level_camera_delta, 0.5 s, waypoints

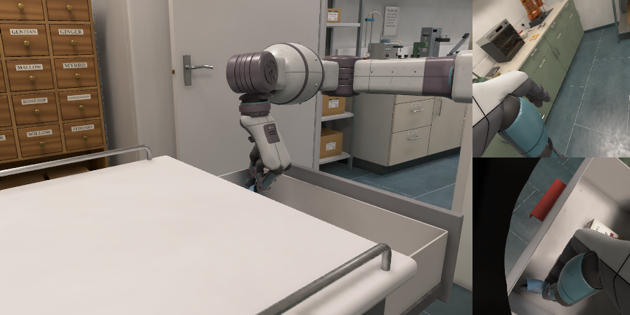R 40 318 848, -32 86 39, 54 51 -67, 0, tips 21 45 155, 25 65 155, 9 56 81. L 582 -19 278, 0 100 0, 20 0 98, 119, tips 22 14 152, 30 -130 154, 6 -130 154. Camera 1156, 0 29 96, 100 1 0

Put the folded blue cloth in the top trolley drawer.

R537540454500500500501t501512497i501491497m500499501 L501500500
